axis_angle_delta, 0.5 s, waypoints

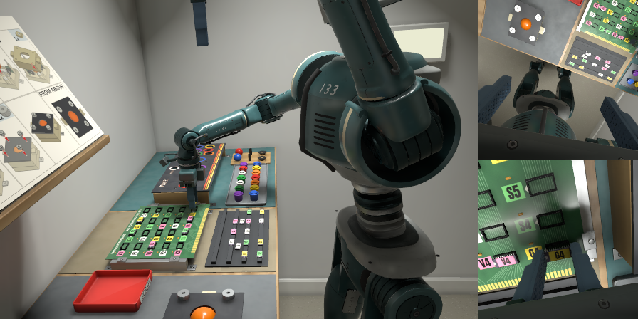R 436 -368 921, 1 0 -100, -15 -99 0, 31. L 353 0 1438, 0 0 -100, 0 -100 0, 110. Base. Camera 339 830 1482, -5 -94 -34, -100 7 -7

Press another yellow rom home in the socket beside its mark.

right position: 0.0 0.1 -1.4; rotation: 0.70 0.12 0.71 0.7; gripper: 1.5
left position: 0.0 0.0 0.0
